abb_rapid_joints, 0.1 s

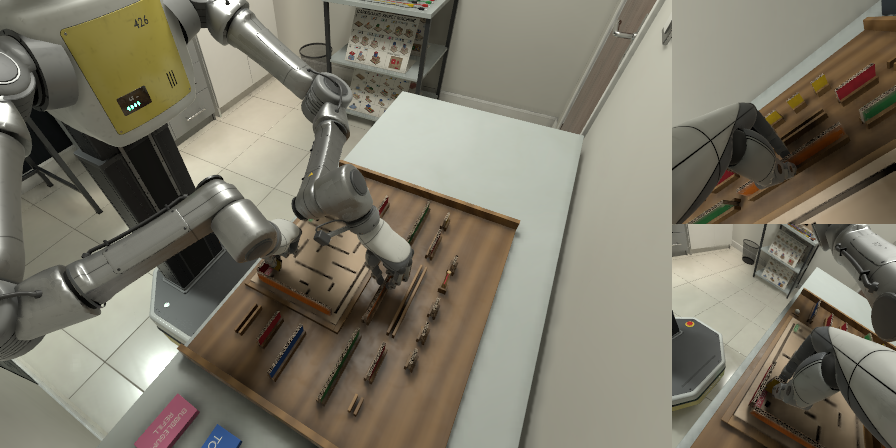R joints 49 50 -56 117 87 -69 -23, 508 -113 64, -13 -11 -99, -5 99 -10, 0, tips 17 43 134, 18 59 135, 7 49 68, -11 47 60. L joints 59 15 -64 78 23 -77 72, 736 -38 47, 0 0 -100, -100 -1 0, 0, tips 17 -40 134, 18 -60 136, 7 -47 80, -11 -44 71. Torso joints 725. Base. Camera 865 -427 698, -35 55 -76, 86 50 -3
T_ROB_R: MoveAbsJ [48.9,50.4,-55.7,117.3,87.1,-69.0,-22.5], vmax, fine, tool0;
T_ROB_R: g_MoveTo 0.0;
T_ROB_R: Set_thumb [17.2,42.7,134.2];
T_ROB_R: Set_index [17.5,59.3,135.1];
T_ROB_R: Set_middle [7.0,48.7,67.8];
T_ROB_R: Set_ring [-11.1,47.0,60.3];
T_ROB_L: MoveAbsJ [58.6,15.4,-63.8,77.8,23.5,-76.6,72.1], vmax, fine, tool0;
T_ROB_L: g_MoveTo 0.0;
T_ROB_L: Set_thumb [16.8,-39.8,134.1];
T_ROB_L: Set_index [17.6,-60.4,135.7];
T_ROB_L: Set_middle [7.0,-47.3,80.1];
T_ROB_L: Set_ring [-11.0,-43.5,71.2];
Set_torso [725.0];
Set_base [0.0,0.0,0.0];

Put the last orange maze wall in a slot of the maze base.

T_ROB_R: MoveAbsJ [48.7,50.1,-56.1,117.0,86.4,-68.9,-22.4], vmax, fine, tool0;
T_ROB_R: Set_thumb [16.2,54.8,130.2];
T_ROB_R: Set_index [19.5,47.4,131.2];
T_ROB_R: Set_middle [7.0,48.6,67.6];
T_ROB_R: Set_ring [-11.1,47.1,60.3];
T_ROB_L: MoveAbsJ [58.5,15.5,-63.8,77.9,23.4,-76.7,72.1], vmax, fine, tool0;
T_ROB_L: g_MoveTo 0.1;
T_ROB_L: Set_thumb [16.8,-43.8,134.1];
T_ROB_L: Set_index [17.6,-55.4,135.7];
T_ROB_L: Set_middle [7.0,-47.4,80.2];
T_ROB_L: Set_ring [-11.0,-43.6,71.0];
Set_base [-0.1,0.1,0.0];
